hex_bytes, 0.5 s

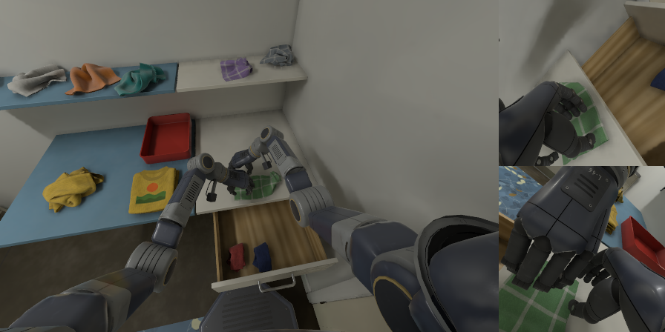R -40 683 482, -3 100 0, -100 -3 -9, 37, tips 15 20 124, 21 73 126, 4 73 125, -13 73 122, -27 76 109. L -38 684 392, 3 100 9, -100 4 -9, 37, tips 15 -21 124, 21 -73 125, 4 -73 125, -12 -74 122, -28 -76 109. Base. Head -10 52. Camera 1491, 0 79 61, 100 1 0

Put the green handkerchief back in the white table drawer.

7FC80783C8008008009C38008008008008008008008008008008008008008008007F67DA83B8008008009C9800800800800800800800800800800800800800800800800800800800800
